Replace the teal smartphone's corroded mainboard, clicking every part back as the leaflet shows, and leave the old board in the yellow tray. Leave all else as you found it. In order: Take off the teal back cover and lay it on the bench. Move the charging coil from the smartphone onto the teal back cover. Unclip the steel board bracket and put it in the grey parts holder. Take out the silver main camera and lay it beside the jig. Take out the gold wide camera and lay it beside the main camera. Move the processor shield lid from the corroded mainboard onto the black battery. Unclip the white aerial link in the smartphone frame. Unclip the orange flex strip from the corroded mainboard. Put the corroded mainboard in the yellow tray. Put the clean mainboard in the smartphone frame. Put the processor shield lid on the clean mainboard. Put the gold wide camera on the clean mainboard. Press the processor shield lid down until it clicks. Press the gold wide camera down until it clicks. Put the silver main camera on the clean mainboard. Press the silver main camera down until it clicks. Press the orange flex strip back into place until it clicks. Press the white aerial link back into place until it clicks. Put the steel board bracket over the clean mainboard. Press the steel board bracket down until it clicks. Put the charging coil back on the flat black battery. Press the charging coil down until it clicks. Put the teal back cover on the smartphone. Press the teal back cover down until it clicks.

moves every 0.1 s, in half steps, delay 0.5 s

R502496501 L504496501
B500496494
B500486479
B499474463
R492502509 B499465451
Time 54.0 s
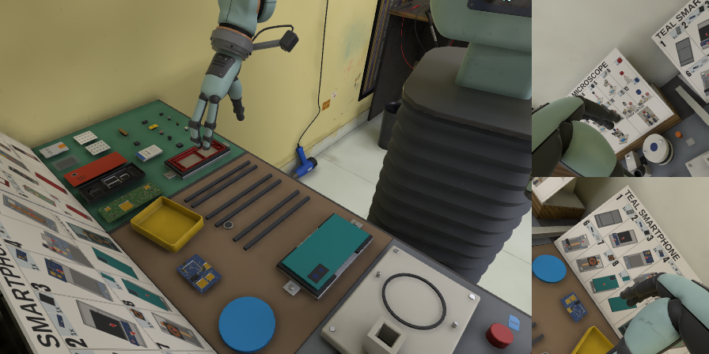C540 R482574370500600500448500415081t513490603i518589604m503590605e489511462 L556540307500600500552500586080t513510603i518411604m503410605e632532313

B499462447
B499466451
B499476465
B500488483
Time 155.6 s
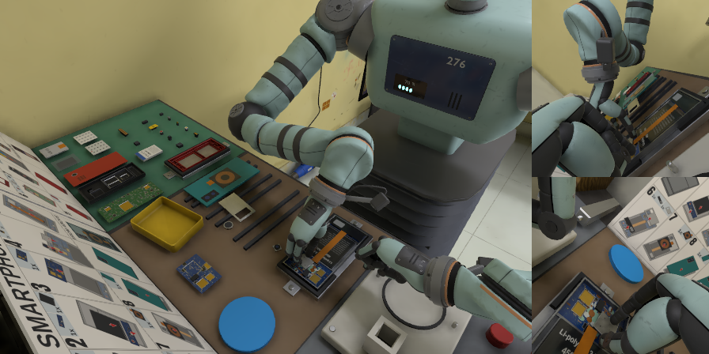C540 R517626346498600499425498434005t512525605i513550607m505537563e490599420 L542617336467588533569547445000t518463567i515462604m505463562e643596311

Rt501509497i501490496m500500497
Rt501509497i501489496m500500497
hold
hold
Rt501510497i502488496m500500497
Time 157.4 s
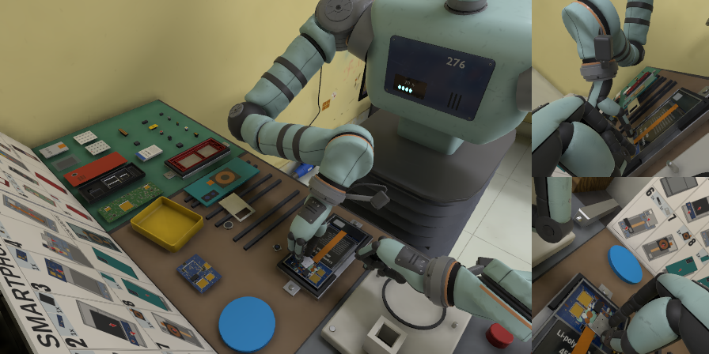C540 R517625347499600499425498434002t513528604i513548606m505538553e490599420 L542617336467588533569547445000t518463567i515462604m505463562e643596311

R545498512500490500500t500497502i500501501m500499509 L529482479499492498500
R525498507t500500502i500500501 L516490489
Rt500501501
Rt500504500 L499498502
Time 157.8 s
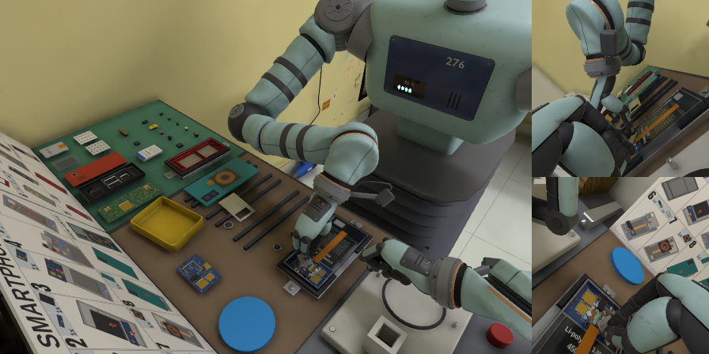C540 R521624347499600499426498433000t513534603i514542604m505538553e491599419 L544616334467589532571546447000t518463567i515462604m505463562e646594311

Rt500502499i500497499
R492494500500498500500t500500499i500499500 L501496502
R477490498500494500500t500496500i499504500
R464488498500492500500t500493500i499510500
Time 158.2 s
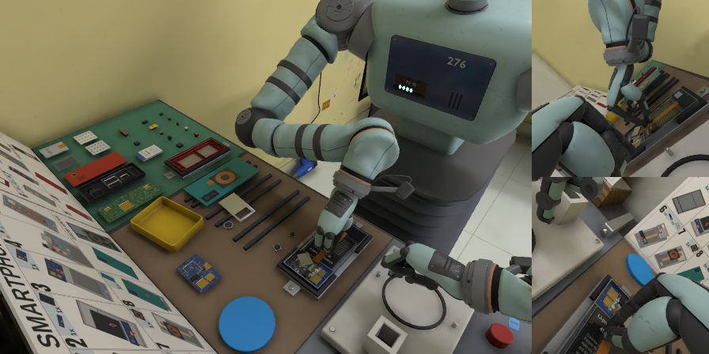C540 R529624349498600498431498428000t513532604i514543605m505536559e494601417 L550613329466589529574545450000t518463567i515462604m505463562e652590310

R455484496498490501500t500493501i498513501
R455484496498490501500t500495500i499508499
R462486497500492500500
R477490498500494500500
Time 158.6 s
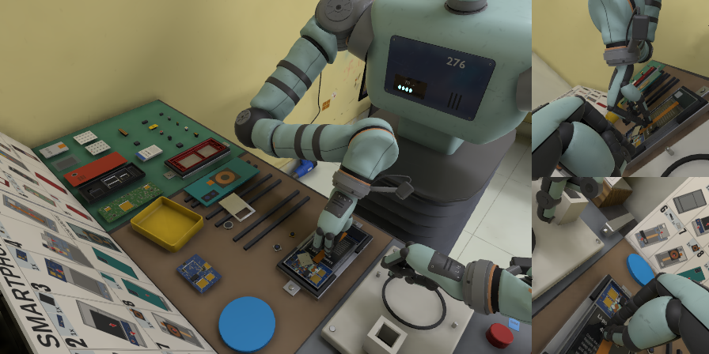C540 R528623349498600499431498427000t512532604i514543606m505537562e492600418 L550613329466589529574545450000t518463567i515462604m505463562e652590310

hold
hold
R501498504
Rt500498500i500502500
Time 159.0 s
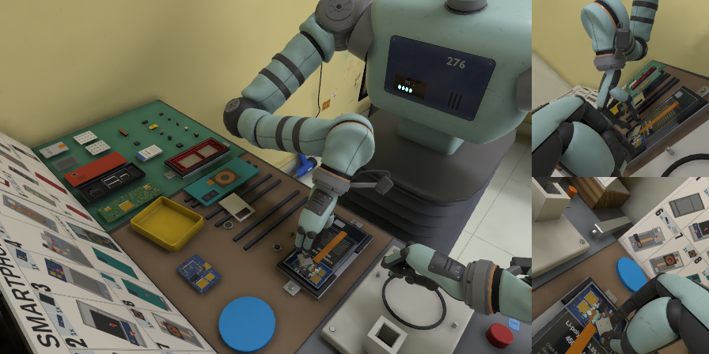C540 R520621347498600498436497423006t512526605i513553606m505537562e487596421 L550613329466589529574545450000t518463567i515462604m505463562e652590310

R501498502500490500500
R502498501498476501500i500502500
R503498503498468501500
R503498503499466498500
R501496502499464498500
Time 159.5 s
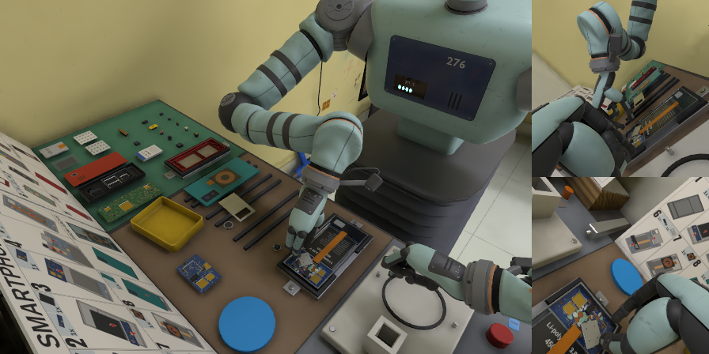C540 R516620347498600498438497421007t513525604i513553605m505537562e485595423 L550613329466589530574545450000t518463567i515462604m505463562e652590310

R502496501500462500500
R502498501498464501500
R501498502498464499500
R502498501499464498500
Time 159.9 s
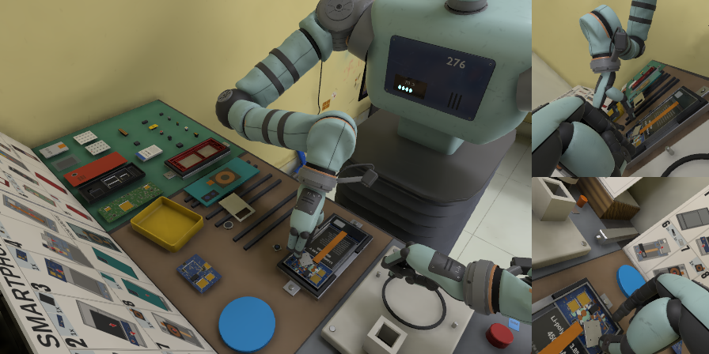C540 R517621347498600497451497413010t512523604i513555605m505537562e483594426 L550613329466589530574545450000t518463567i515462604m505463562e652590310

R502498501500464500500
R502496501498462501500
R502496501498462499500
R502498501499466498500
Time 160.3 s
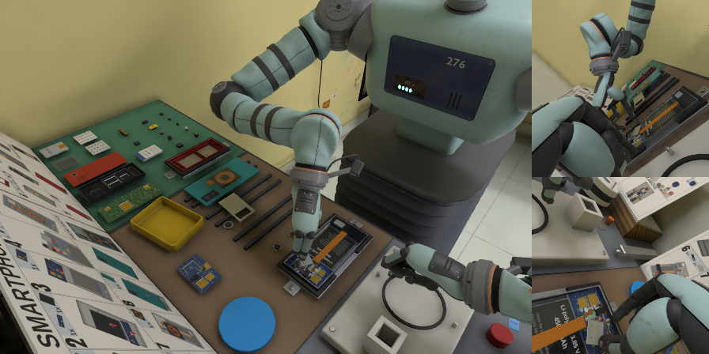C540 R517621347499600497477497403010t512523604i513555605m505537562e479592430 L550613329466589530574545450000t518463567i515462604m505463562e652590310

R502498501500468500500
R501498502500476500500
hold
hold
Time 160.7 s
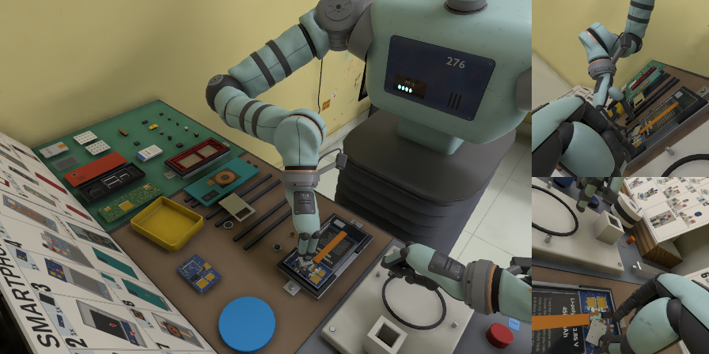C540 R518621347500600496509496400010t512523604i513555605m505537562e476589434 L550613329466589530574545450000t518463567i515462604m505463562e652590310

R501508504
R502518506
R501516504500502500500
R501510502
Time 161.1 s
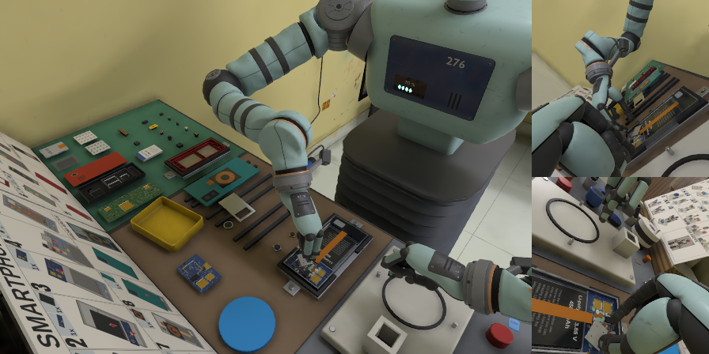C540 R518621346501600496528496404010t512523604i513555605m505537562e475587435 L550613329466589529574544450000t518463567i515462604m505463562e652590310

R501508502
R501506502
R501502502
R501500504
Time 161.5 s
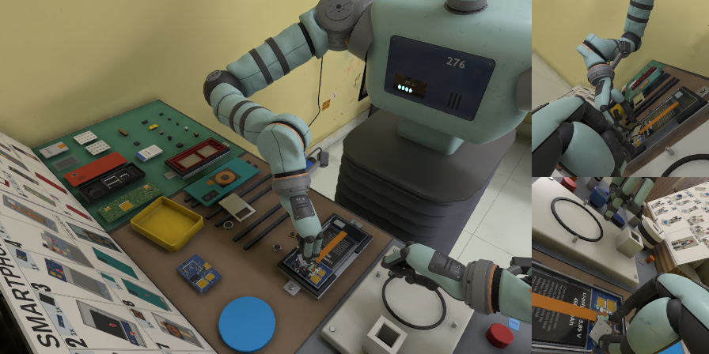C540 R518624347501600496528496404010t512523604i513555605m505537562e476589436 L550613329466589529574544450000t518463567i515462604m505463562e652590310

hold
Rt501499500
Ri500498500
Ri500496500
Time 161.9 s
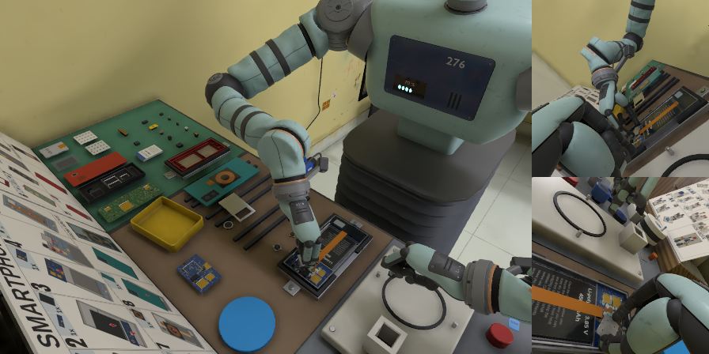C540 R518626347501600496528496404010t512523604i513555605m505537562e476590436 L550613329466589529574544450000t518463567i515462604m505463562e652590310

hold
Rt500499500i500495500
Ri501495500
R501500502i501494500
Ri501493499
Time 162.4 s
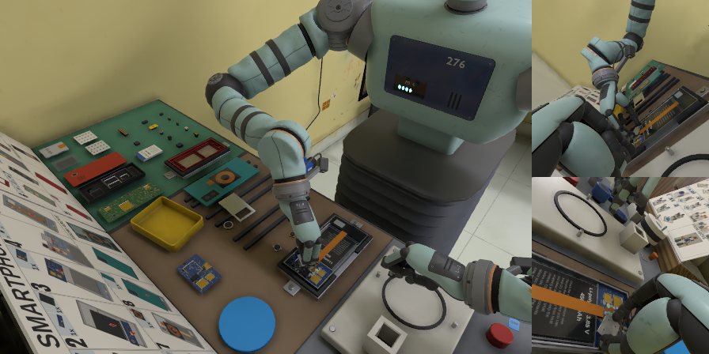C540 R518626347501600496528496404010t513523604i513554605m505537562e476590436 L550613329466589530574545450000t518463567i515462604m505463562e652590310

Ri501492499
Ri501492499
Ri501492499
Rt500502500i501495498
Rt501506499i502491497m500500499
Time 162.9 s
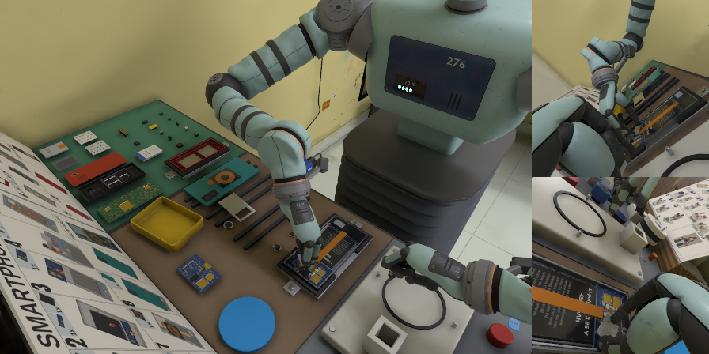C540 R518626347501600496528496404009t512522604i513551606m505537562e477590436 L550613329466589529574545450000t518463567i515462604m505463562e652590310

Rt501508498i502490496m500500497
Rt501509498i502488496
Rt501509498i502487495m500500497
Rm500500497
hold
